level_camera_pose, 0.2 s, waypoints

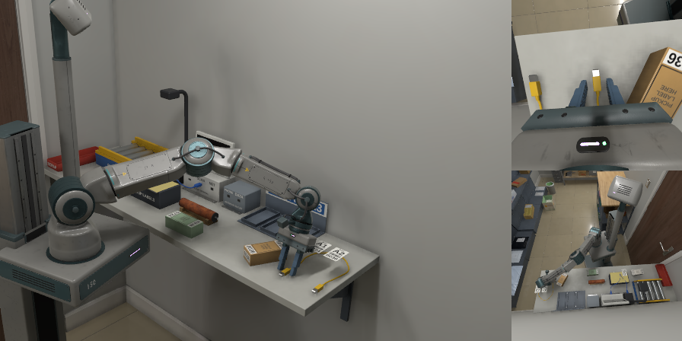R 136 898 1424, -23 94 -26, -75 0 66, 36. Base. Camera 913, 2 38 93, 100 -5 0
R534725606477594474425500566036 B500500500

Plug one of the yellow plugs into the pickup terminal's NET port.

hold
